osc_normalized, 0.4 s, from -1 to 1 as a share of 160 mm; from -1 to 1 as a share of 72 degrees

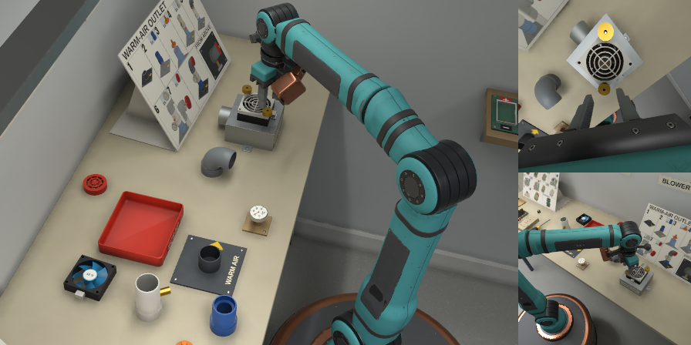R 432 -354 148, 0 0 -100, -49 -87 -1, 42. Camera 187 1046 1326, 12 -69 -71, -96 -25 8

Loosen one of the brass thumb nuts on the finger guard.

[0.003, 0.006, -0.169, 0.000, 0.000, 0.000, 0.25]
